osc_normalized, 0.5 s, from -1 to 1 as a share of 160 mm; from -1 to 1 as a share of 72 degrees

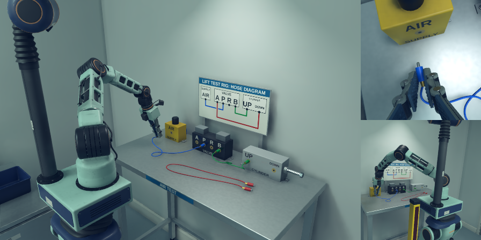R 610 326 66, 34 0 -94, 0 -100 1, 12. Base. Camera -440 -867 738, 67 65 -35, 69 -72 -2

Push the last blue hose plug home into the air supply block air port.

[0.159, -0.086, -0.003, 0.000, 0.000, 0.000, 0.99, 0.000, 0.000, 0.000]
